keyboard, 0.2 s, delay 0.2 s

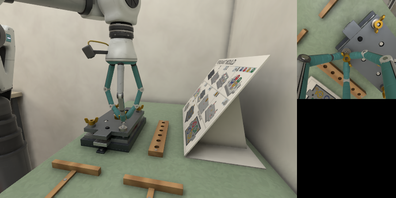R -67 149 390, 0 100 0, -6 0 100, 12, tips 0 -13 198, 11 7 198, -10 6 198. Base. Camera 1066, 0 24 97, 100 -2 0

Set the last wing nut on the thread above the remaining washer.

> f3 e9 x12
